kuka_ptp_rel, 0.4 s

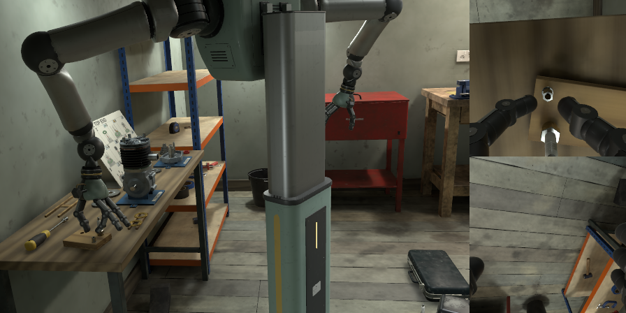R joints 84 137 -121 105 -44 7 6, 94 -634 202, 26 5 -96, 62 76 21, 117, tips 0 -68 145, 23 67 147, 0 67 147, -23 67 147. L joints 70 61 -122 101 -53 -23 -25, 332 424 67, -9 19 -98, 90 43 0, 18, tips 0 18 145, 23 -102 129, 0 -17 146, -23 -103 129. Torso joints 922. Base. Camera -784 1033 596, 64 -72 -27, -76 -65 -5

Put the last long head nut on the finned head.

R: PTP_REL {A1 -0.01, A2 0.05, A3 -0.01, A4 0.03, A5 0.02, A6 0.00, A7 -0.03}
R: GRIP(117.7)
L: PTP_REL {A1 -3.48, A2 -2.71, A3 -0.16, A4 -4.51, A5 3.70, A6 0.43, A7 -1.42}
L: GRIP(17.5)
